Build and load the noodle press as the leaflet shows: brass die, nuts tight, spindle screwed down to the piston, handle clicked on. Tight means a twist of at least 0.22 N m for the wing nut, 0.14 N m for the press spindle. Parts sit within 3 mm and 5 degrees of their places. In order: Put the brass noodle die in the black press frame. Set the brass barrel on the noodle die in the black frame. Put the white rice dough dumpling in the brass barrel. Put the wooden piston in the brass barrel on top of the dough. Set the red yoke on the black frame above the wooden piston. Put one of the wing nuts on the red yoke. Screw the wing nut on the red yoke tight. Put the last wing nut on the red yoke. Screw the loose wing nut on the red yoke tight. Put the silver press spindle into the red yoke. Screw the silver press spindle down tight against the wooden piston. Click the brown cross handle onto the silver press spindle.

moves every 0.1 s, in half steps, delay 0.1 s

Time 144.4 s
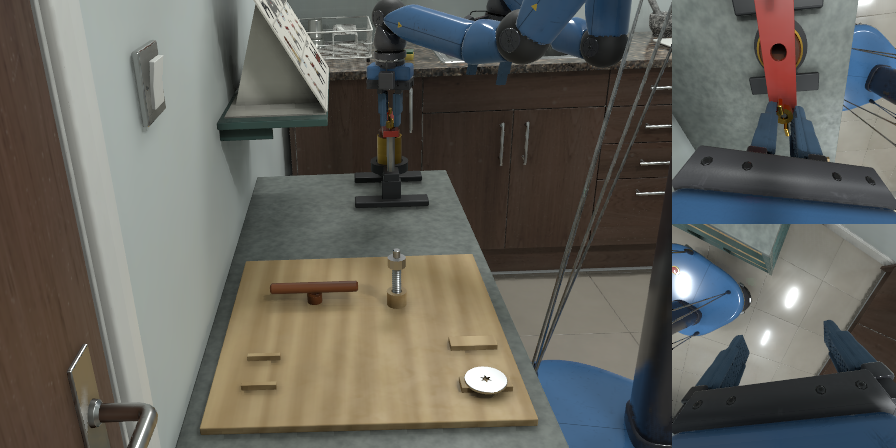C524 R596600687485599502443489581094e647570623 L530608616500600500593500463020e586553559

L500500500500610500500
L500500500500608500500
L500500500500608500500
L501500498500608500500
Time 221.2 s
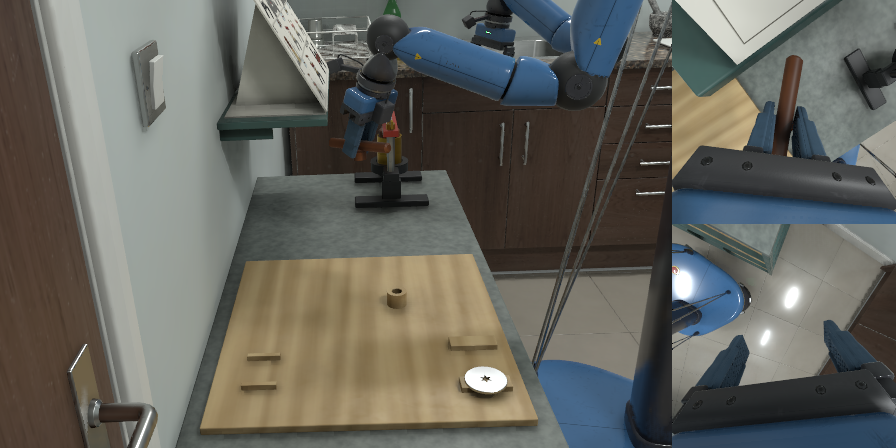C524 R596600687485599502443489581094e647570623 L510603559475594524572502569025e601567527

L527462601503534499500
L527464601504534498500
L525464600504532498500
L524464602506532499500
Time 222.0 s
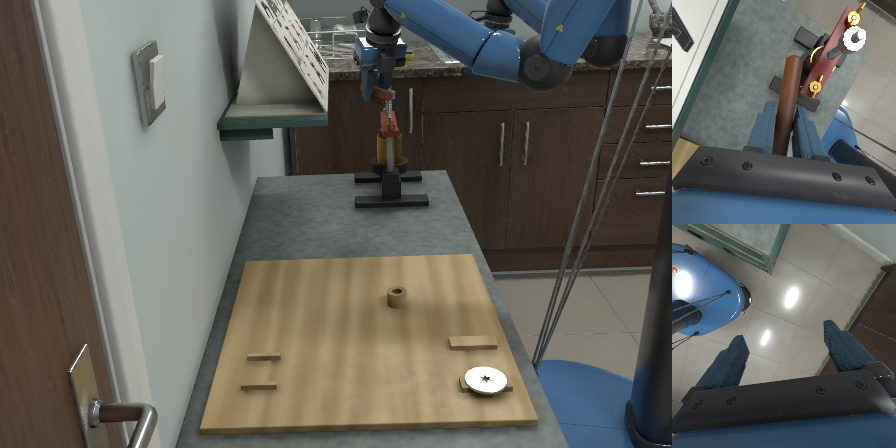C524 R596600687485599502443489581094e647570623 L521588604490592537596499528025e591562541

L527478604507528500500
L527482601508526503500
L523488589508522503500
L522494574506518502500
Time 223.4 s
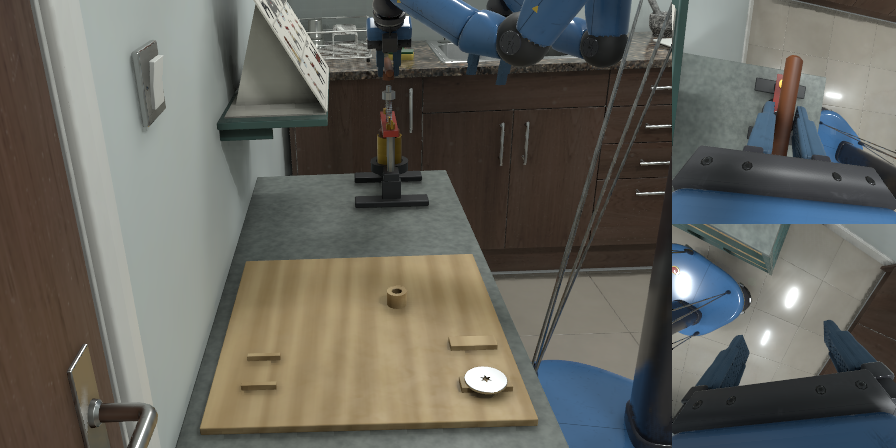C524 R596600687485599502443489581094e647570623 L530583636501589545600500498025e586554557

hold
hold
hold
L499510502
L497522501500498500500
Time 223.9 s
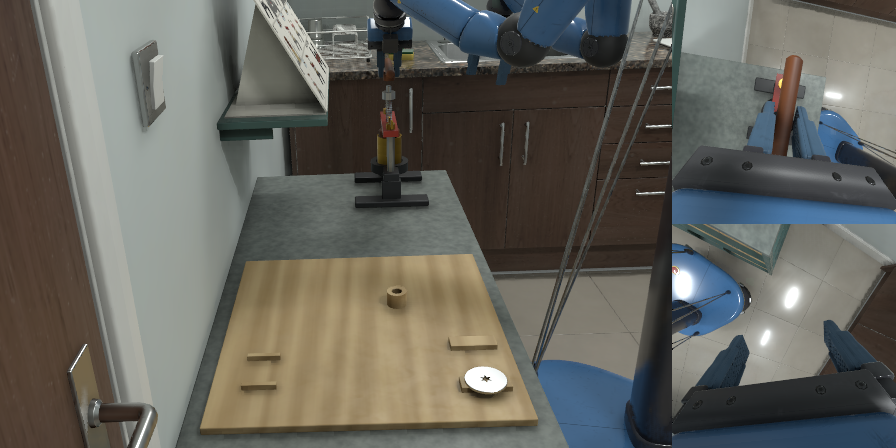C524 R596600687485599502443489581094e647570623 L530583636501589545600500498025e586554557

L498522499
L500516500
L500514500
L500514500
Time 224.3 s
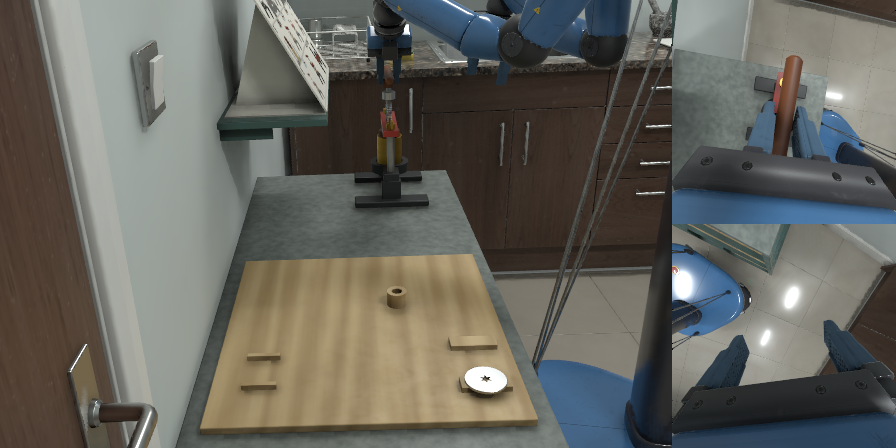C524 R596600687485599502443489581094e647570623 L530588636501589545600500499025e586555557

L500514500
L500514500
hold
hold
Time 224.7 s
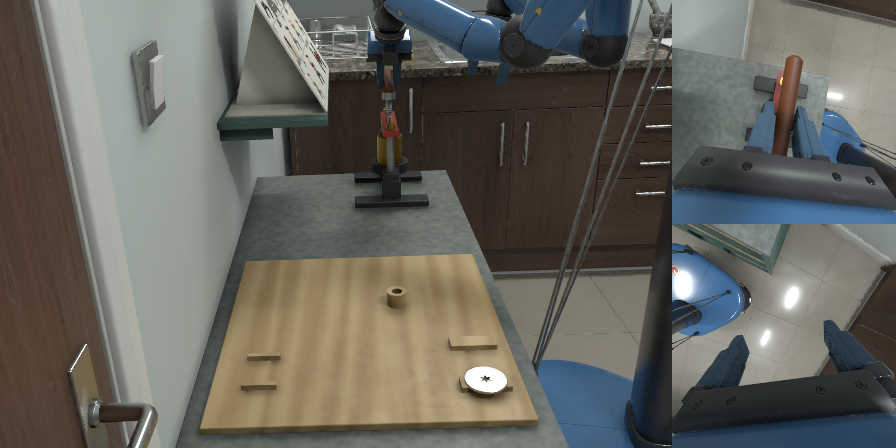C524 R597600687485599502443489581094e647570623 L530590636500589545600500499025e587555556

hold
L500504500
L500500500
L500496500
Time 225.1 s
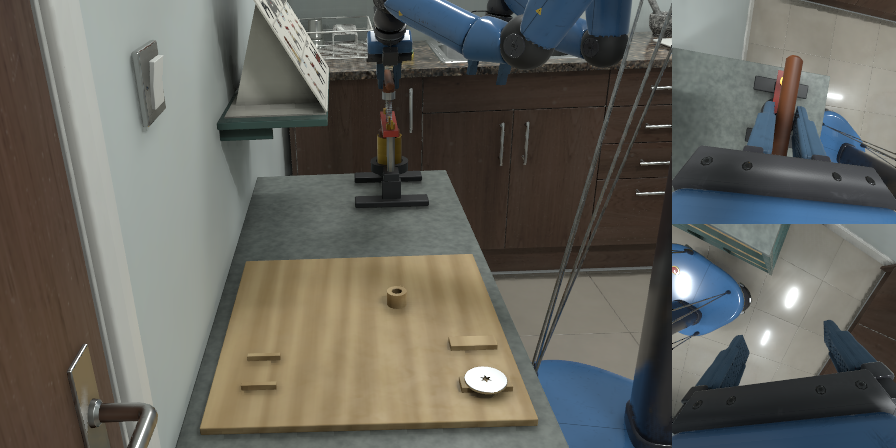C524 R597600687485599502443489581094e647570623 L530590636500589545600500499025e587555556

L500494500
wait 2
L500496500
L500498500500500500517
hold
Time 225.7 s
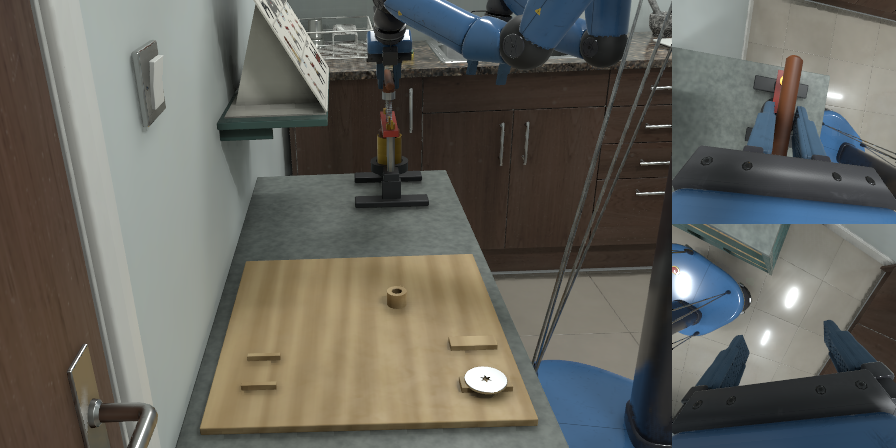C524 R596600687485599502443489581094e647570623 L530590636500589545600500499025e587555556

hold
hold
L501498498
L501480498
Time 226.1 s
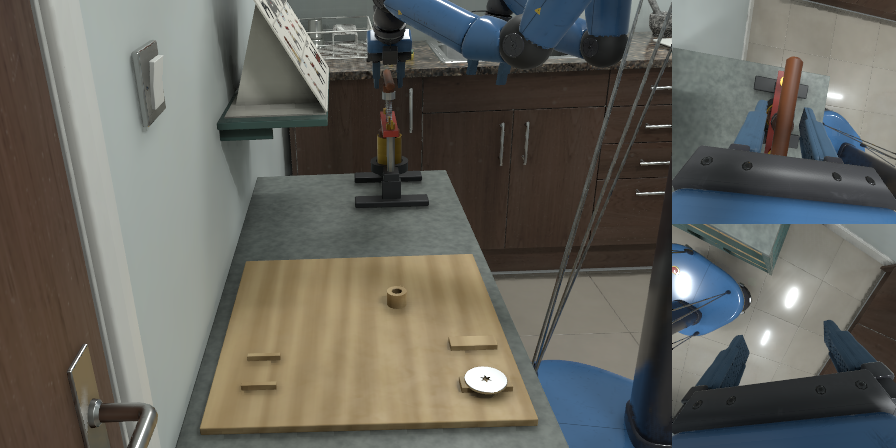C524 R596600687485599502443489581094e647570623 L530590636500589545600500499042e587555556

L501458498
L503450495498500503500
L508454488495500507540
L523464470495498511540
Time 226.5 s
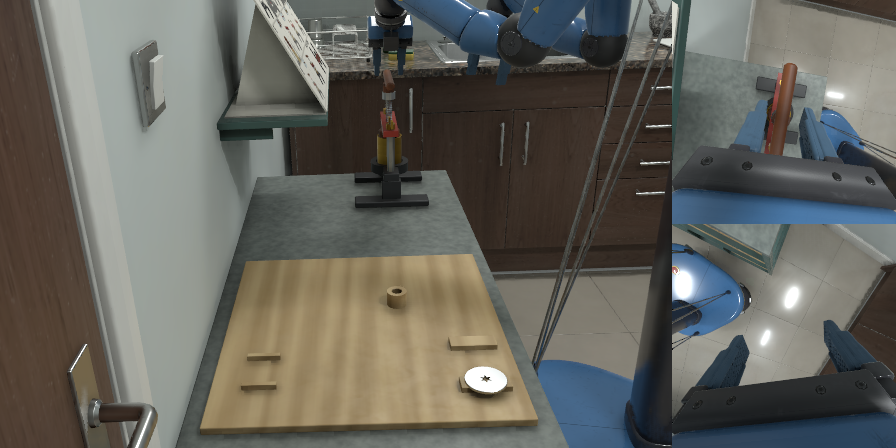C524 R596600687485599502443489581094e647570623 L531581635499590544600502499042e586554557

L541474448493496514540
L553476430492496519540
L559474422490496522540
L559476422489494519534
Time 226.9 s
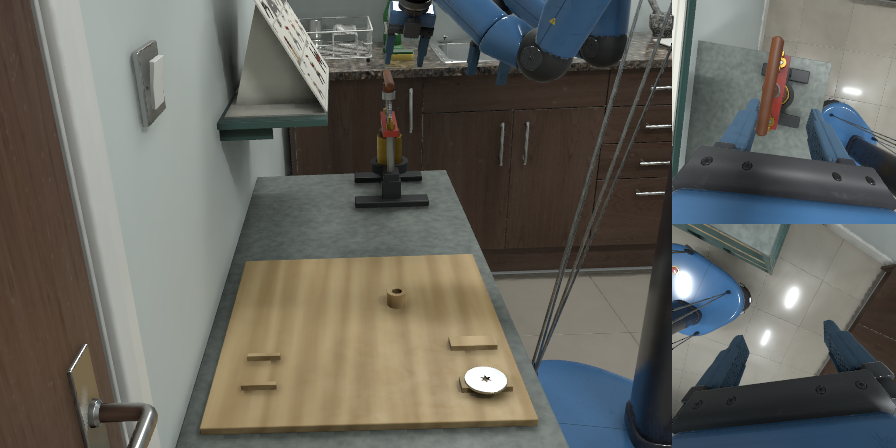C524 R596600687485599502443490581094e647570623 L539575623486591539599515502067e594560551

L553478430490496518500
L538484449493496514500
L526490467494498508500
L513496485
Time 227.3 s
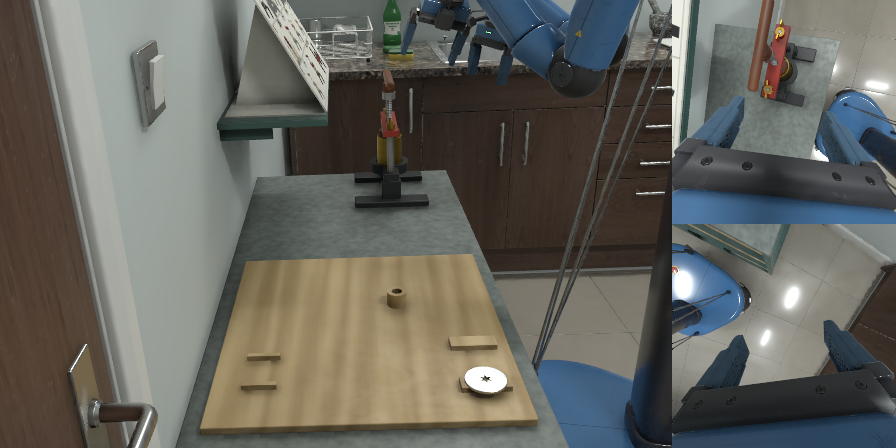C524 R597600687485599502443489581094e647570623 L550570610473590534596527504094e606566542

L503500495
hold
hold
hold
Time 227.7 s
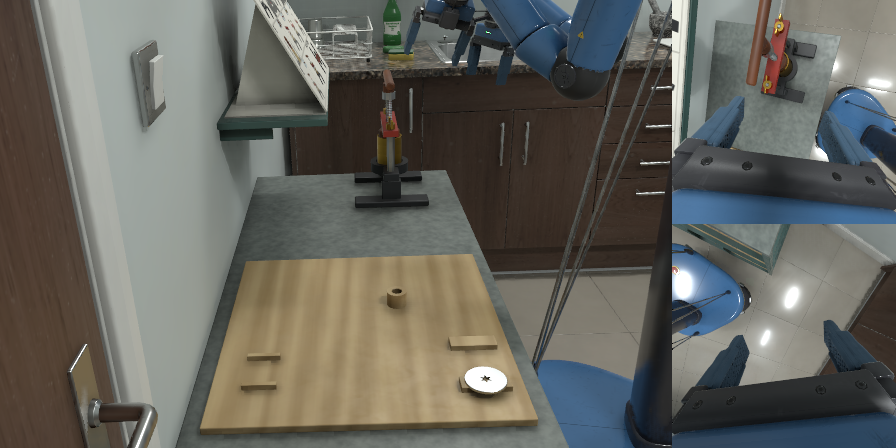C524 R596600687485599502443489581094e647570623 L550570608473591533596527504094e607566541

hold
hold
hold
hold
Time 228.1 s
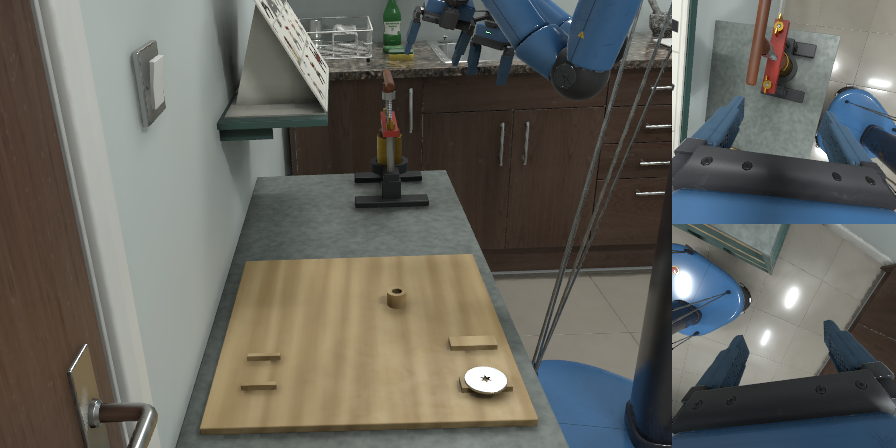C524 R596600687485599502443489581094e647570623 L551570608473591533596527504094e607566541

hold
hold
hold
hold
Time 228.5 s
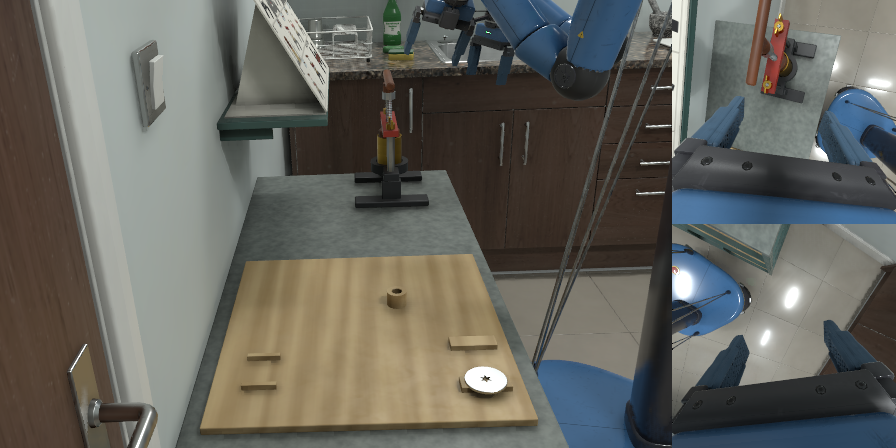C524 R596600687485599502443489581094e647570623 L551570608473591533596527504094e607566541

done
